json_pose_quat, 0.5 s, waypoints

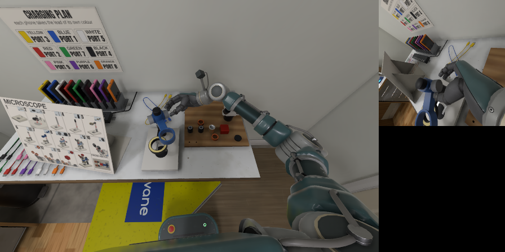R 544 28 171, -42 83 -38, 89 30 -33, 45, tips 15 16 125, 23 77 125, 6 76 125, -10 40 60, -21 40 54. Base. Head -6 55. Camera 120 -15 639, 58 -6 -81, -10 -99 -1
{"arm": {"position": [0.544, 0.028, 0.171], "rotation": [0.520, -0.555, -0.617, -0.201], "gripper": 0.045, "thumb": [0.015, 0.016, 0.125], "index": [0.023, 0.077, 0.125], "middle": [0.006, 0.076, 0.125], "ring": [-0.010, 0.040, 0.060], "little": [-0.021, 0.040, 0.054]}, "base": [0.000, 0.000, 0.000], "head": [-0.103, 0.953]}

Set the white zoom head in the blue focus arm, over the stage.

{"arm": {"position": [0.546, 0.023, 0.226], "rotation": [0.522, -0.553, -0.616, -0.204], "gripper": 0.046, "index": [0.023, 0.076, 0.125], "ring": [-0.010, 0.040, 0.065], "little": [-0.021, 0.040, 0.058]}, "base": [0.000, 0.000, -0.001]}
